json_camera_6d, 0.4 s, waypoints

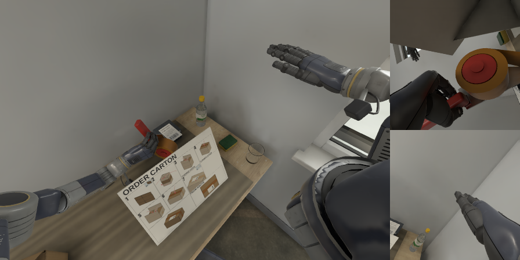R 240 -117 470, -33 17 93, -48 -88 -1, 29, tips 55 104 74, 27 144 96, 4 153 102, -17 145 97, -40 123 85. L -190 37 760, 21 -72 67, -93 7 36, 15, tips 13 -30 124, 17 -60 125, 4 -60 125, -13 -60 122, -28 -59 109. Base. Head -20 50. Camera 830, 0 -64 -77
{"right": {"position": [0.240, -0.117, 0.470], "rotation": [-0.817, 0.444, -0.368, -0.475, -0.880, -0.006], "gripper": 0.029, "thumb": [0.055, 0.104, 0.074], "index": [0.027, 0.144, 0.096], "middle": [0.004, 0.153, 0.102], "ring": [-0.017, 0.145, 0.097], "little": [-0.040, 0.123, 0.085]}, "left": {"position": [-0.190, 0.037, 0.760], "rotation": [0.303, 0.693, 0.654, -0.931, 0.068, 0.360], "gripper": 0.015, "thumb": [0.013, -0.030, 0.124], "index": [0.017, -0.060, 0.125], "middle": [0.004, -0.060, 0.125], "ring": [-0.013, -0.060, 0.122], "little": [-0.028, -0.059, 0.109]}, "base": [0.000, 0.000, 0.000], "head": [-0.350, 0.872]}

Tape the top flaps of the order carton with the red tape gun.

{"right": {"position": [0.240, -0.117, 0.470], "rotation": [-0.817, 0.444, -0.367, -0.476, -0.880, -0.006], "gripper": 0.029, "thumb": [0.055, 0.104, 0.074], "index": [0.027, 0.144, 0.096], "middle": [0.004, 0.152, 0.103], "ring": [-0.018, 0.145, 0.097], "little": [-0.040, 0.123, 0.085]}, "left": {"position": [-0.190, 0.036, 0.759], "rotation": [0.309, 0.693, 0.652, -0.929, 0.073, 0.364], "gripper": 0.001, "thumb": [0.017, -0.074, 0.101], "index": [0.020, -0.036, 0.114], "middle": [0.004, -0.049, 0.120], "ring": [-0.012, -0.055, 0.120], "little": [-0.027, -0.056, 0.108]}, "base": [0.000, 0.000, 0.000], "head": [-0.352, 0.872]}
